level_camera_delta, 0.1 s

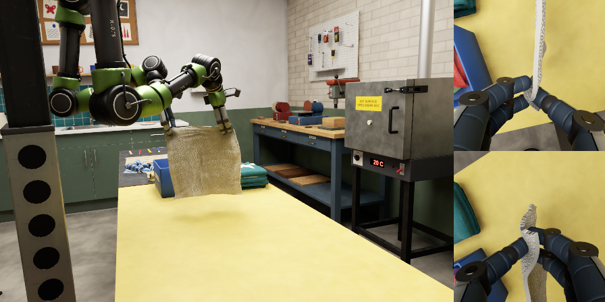R -7 128 1195, 23 97 8, -7 10 -99, 0, tips 0 -7 145, 12 5 147, -12 3 148. L -210 128 1213, 23 97 7, -7 9 -99, 0, tips 0 7 146, 12 -6 147, -12 -6 147. Base. Camera 1227, -1 17 99, 100 4 0

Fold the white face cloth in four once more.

R501507501t500527484i500479489m500476487 L499506500500500500500t500472483i500522488m500523488 B500500500
